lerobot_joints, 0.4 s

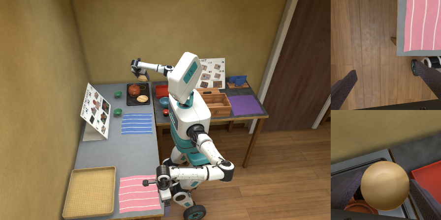R joints 101 99 -96 74 -124 100 96, 202 -803 946, -32 -41 -85, -81 59 1, 102. L joints 16 107 -6 102 108 -96 10, 342 506 1022, 0 0 -100, 0 -100 0, 128. Torso joints 325. Base. Camera 502 1143 2227, -20 -73 -65, -97 25 0
{"right_j1.pos": 101.3, "right_j2.pos": 99.0, "right_j3.pos": -95.5, "right_j4.pos": 73.7, "right_j5.pos": -124.5, "right_j6.pos": 100.4, "right_j7.pos": 96.4, "right_grip.pos": 80, "left_j1.pos": 15.7, "left_j2.pos": 106.9, "left_j3.pos": -5.8, "left_j4.pos": 102.1, "left_j5.pos": 108.3, "left_j6.pos": -96.5, "left_j7.pos": 9.9, "left_grip.pos": 100, "t1.pos": 325.2, "forward.pos": 0.0, "left.pos": 0.0, "turn_left.pos": 0.0}

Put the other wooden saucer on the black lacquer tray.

{"right_j1.pos": 93.3, "right_j2.pos": 93.0, "right_j3.pos": -104.6, "right_j4.pos": 58.0, "right_j5.pos": -115.6, "right_j6.pos": 86.1, "right_j7.pos": 102.2, "right_grip.pos": 71, "left_j1.pos": 15.9, "left_j2.pos": 106.9, "left_j3.pos": -6.0, "left_j4.pos": 102.1, "left_j5.pos": 108.3, "left_j6.pos": -96.5, "left_j7.pos": 9.9, "left_grip.pos": 100, "t1.pos": 325.2, "forward.pos": -0.1, "left.pos": 0.1, "turn_left.pos": 0.0}
